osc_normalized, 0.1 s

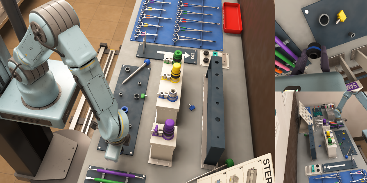R 446 -184 51, 0 18 -98, 7 98 18, 34. Base. Camera 597 -623 917, -12 62 -77, 98 19 0

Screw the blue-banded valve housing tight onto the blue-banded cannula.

[0.028, 0.059, 0.097, -0.024, -0.042, 0.207, 1.00, 0.000, 0.000, 0.000]
